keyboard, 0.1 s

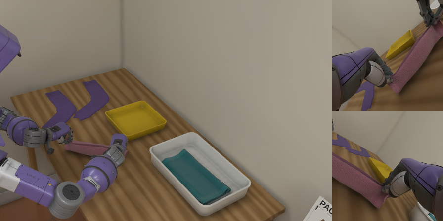R -151 1149 1367, 4 86 52, 7 -52 85, 0, tips 18 38 124, 21 53 127, 3 48 125, -13 47 122. L -376 1150 1413, 14 88 45, -57 44 -69, 2, tips 15 -38 124, 22 -54 127, 9 -55 128, -12 -47 122. Base. Camera 2022, 3 57 82, 100 -5 0

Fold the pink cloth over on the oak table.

R> a2 f10 s13 i3 L> a2 f10 s13 i2 l1 x2
